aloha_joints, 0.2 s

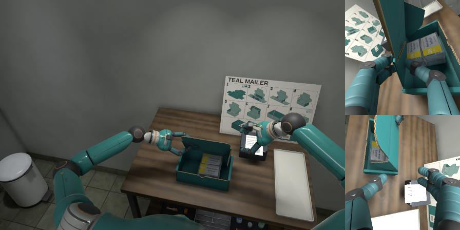R joints 83 73 -50 101 102 -61 36, 565 -151 1025, 31 57 -76, 92 4 40, 59, tips 0 -39 145, 12 38 147, -12 38 146. L joints 60 57 -41 96 111 -39 5, 569 70 941, 29 -86 -41, -83 -1 -56, 3, tips 0 11 144, 12 -11 145, -12 -9 145. Torso joints 443. Base. Camera -189 -107 1791, 72 23 -65, 26 -96 -6
[1.053, 1.003, -0.718, 1.681, 1.939, -0.685, 0.083, 0.03, 0.000, 0.011, 0.144, 0.012, -0.011, 0.145, -0.012, -0.009, 0.145, 1.447, 1.266, -0.870, 1.767, 1.781, -1.065, 0.631, 0.47, 0.000, -0.039, 0.145, 0.012, 0.038, 0.147, -0.012, 0.038, 0.146, 0.443, 0.000, 0.000, 0.000]

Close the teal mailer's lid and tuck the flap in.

[1.052, 1.003, -0.720, 1.681, 1.937, -0.685, 0.083, 0.00, 0.000, 0.006, 0.142, 0.012, -0.002, 0.142, -0.012, -0.004, 0.143, 1.609, 1.168, -0.942, 1.659, 1.745, -1.265, 0.745, 0.47, 0.000, -0.039, 0.145, 0.012, 0.038, 0.147, -0.012, 0.038, 0.147, 0.443, 0.000, 0.000, 0.000]
